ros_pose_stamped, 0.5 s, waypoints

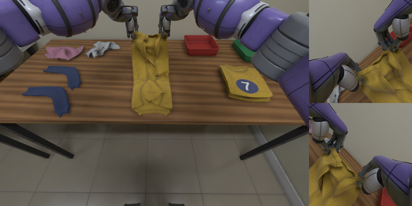R 769 -43 195, 20 7 -98, 92 34 21, 0, tips 18 50 120, 22 63 127, 3 53 122, -13 52 122. L 760 94 195, 21 -4 -98, -95 20 -22, 0, tips 17 -48 121, 23 -61 127, 3 -56 124, -12 -52 122. Base. Head 0 52. Camera 186 0 436, 62 0 -78, 0 -100 0
right_pose: {position: {x: 0.7693, y: -0.0429, z: 0.1945}, orientation: {x: 0.567, y: 0.817, z: 0.088, w: 0.062}}
right_gripper: {position: 0.0000}
right_thumb: {thumb_x: 0.0183, thumb_y: 0.0497, thumb_z: 0.1201}
right_index: {index_x: 0.0216, index_y: 0.0632, index_z: 0.1268}
right_middle: {middle_x: 0.0032, middle_y: 0.0527, middle_z: 0.1225}
right_ring: {ring_x: -0.0126, ring_y: 0.0517, ring_z: 0.1218}
left_pose: {position: {x: 0.7596, y: 0.0937, z: 0.1949}, orientation: {x: -0.626, y: 0.772, z: -0.085, w: 0.069}}
left_gripper: {position: 0.0000}
left_thumb: {thumb_x: 0.0171, thumb_y: -0.0481, thumb_z: 0.1209}
left_index: {index_x: 0.0227, index_y: -0.0613, index_z: 0.1266}
left_middle: {middle_x: 0.0034, middle_y: -0.0559, middle_z: 0.1240}
left_ring: {ring_x: -0.0125, ring_y: -0.0521, ring_z: 0.1217}
base: {forward: 0.0000, left: 0.0000, turn_left: 0.000}
head: {pan: 0.000, tilt: 0.902}

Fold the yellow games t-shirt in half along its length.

right_pose: {position: {x: 0.7284, y: -0.0494, z: 0.1940}, orientation: {x: 0.573, y: 0.805, z: 0.126, w: 0.091}}
right_thumb: {thumb_x: 0.0213, thumb_y: 0.0787, thumb_z: 0.1008}
right_index: {index_x: 0.0194, index_y: 0.0304, index_z: 0.1116}
right_middle: {middle_x: 0.0042, middle_y: 0.0468, middle_z: 0.1189}
right_ring: {ring_x: -0.0126, ring_y: 0.0524, ring_z: 0.1218}
left_pose: {position: {x: 0.7206, y: 0.0907, z: 0.1956}, orientation: {x: -0.616, y: 0.771, z: -0.126, w: 0.101}}
left_thumb: {thumb_x: 0.0213, thumb_y: -0.0805, thumb_z: 0.0992}
left_index: {index_x: 0.0189, index_y: -0.0319, index_z: 0.1122}
left_middle: {middle_x: 0.0045, middle_y: -0.0462, middle_z: 0.1189}
left_ring: {ring_x: -0.0125, ring_y: -0.0520, ring_z: 0.1217}
base: {forward: 0.0002, left: 0.0001, turn_left: 0.000}
head: {pan: -0.002, tilt: 0.902}
